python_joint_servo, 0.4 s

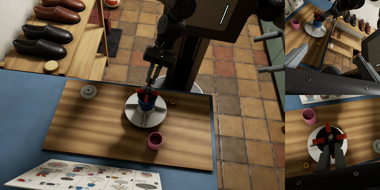R joints 137 8 -121 136 -68 -5 23, 473 -164 1050, 53 -17 -83, 4 -97 23, 11. L joints 73 63 -27 134 -62 37 -65, 374 189 1182, 4 -87 -49, -96 -17 22, 110. Torso joints 696. Base. Camera 997 -115 1743, -54 -8 -84, -21 98 5
right.servo_j([2.384, 0.137, -2.119, 2.374, -1.180, -0.083, 0.410])
right.gripper.move(0.011)
left.servo_j([1.266, 1.093, -0.469, 2.345, -1.084, 0.638, -1.141])
left.gripper.move(0.110)
torso.move(0.696)
base.move(0.000, 0.000, 0.000)

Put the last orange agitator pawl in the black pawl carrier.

right.servo_j([2.355, 0.125, -2.131, 2.380, -1.184, -0.120, 0.430])
right.gripper.move(0.000)
left.servo_j([1.265, 1.093, -0.469, 2.344, -1.084, 0.639, -1.142])
